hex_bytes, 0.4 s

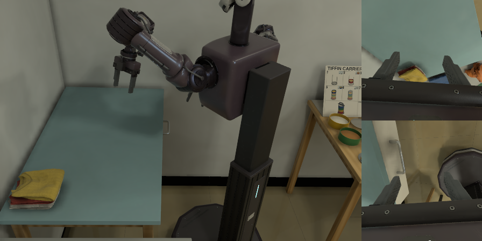R 119 926 1518, -34 94 -1, 94 34 3, 77. L -216 692 1236, -18 96 -21, 80 2 -59, 77. Base. Camera 1868, 2 57 82, 100 -4 0

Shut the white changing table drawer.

done
